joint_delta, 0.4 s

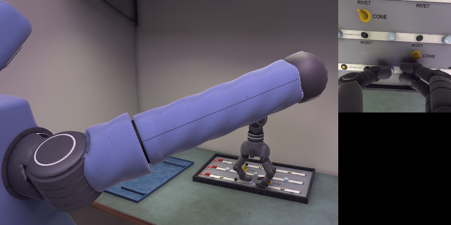R joints 117 49 -130 92 -70 17 -138, 808 -460 18, 0 1 -100, -3 -100 -1, 16, tips 0 -18 154, 15 20 160, -15 21 160. Torso joints 540. Base. Camera -410 -719 635, 86 44 -26, 44 -90 -3

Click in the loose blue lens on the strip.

R520494510511472507511517t500484514i500501500m500501500 B500500500
